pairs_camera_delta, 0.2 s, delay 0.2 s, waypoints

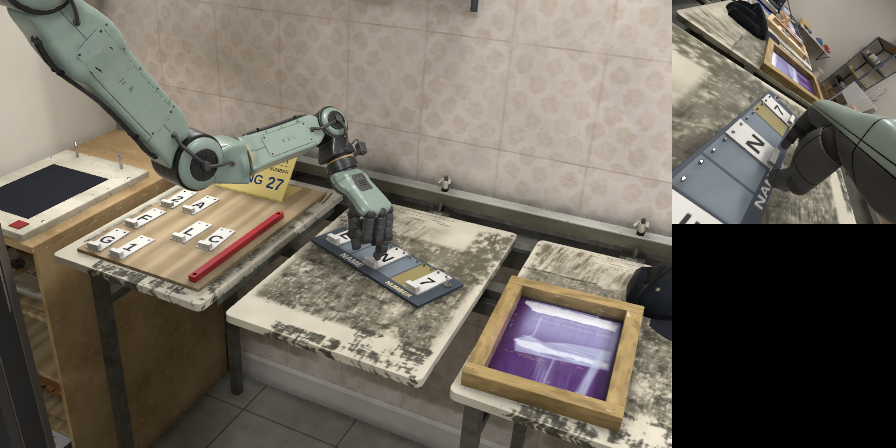R 66 48 1534, -6 93 37, 69 31 -66, 24, tips 19 25 149, 20 84 150, 8 53 86, -13 48 79. Base. Camera 800, 1 -89 -46

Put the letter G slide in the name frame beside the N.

position x=-66 y=-25 z=+9 rotation rx=+2.7 ry=-12.9 rz=-9.3 grip=-6 thumb thumb_x=+0 thumb_y=+5 thumb_z=+0 index index_x=+1 index_y=-6 index_z=+0 middle middle_x=+0 middle_y=+0 middle_z=+3 ring ring_x=+0 ring_y=+0 ring_z=+0 | base forward=+0 left=+0 turn_left=+0.0
